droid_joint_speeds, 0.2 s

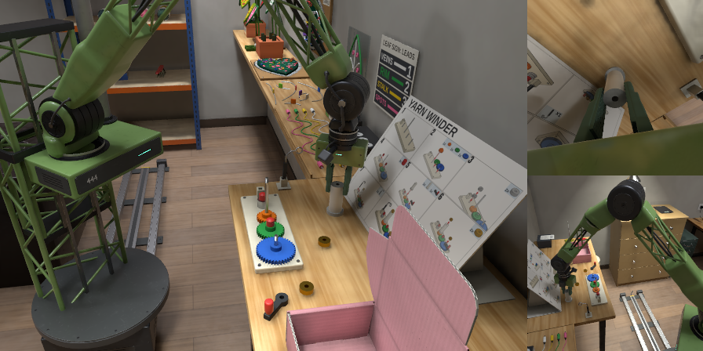R joints -10 40 104 0 36 89, 838 136 57, 0 0 -100, -98 -18 0, 29. Torso joints 585. Base. Camera 1128 -697 580, -45 75 -48, 86 51 0

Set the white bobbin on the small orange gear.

[0.00, 0.00, 0.00, 0.00, 0.00, 0.00, 0.82, 0.000, 0.000, 0.000, 0.00]
